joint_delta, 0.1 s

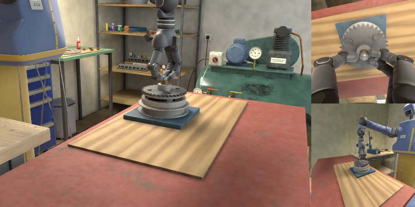R joints 114 35 -122 100 -69 15 84, 795 -234 146, 0 0 -100, 37 93 0, 24, tips 0 -24 159, 15 22 160, -15 22 160. Torso joints 717. Camera 1045 -1259 374, -25 92 -29, 96 27 3

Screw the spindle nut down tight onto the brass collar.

R500500500500501500496498t500502500i500497500m500497500
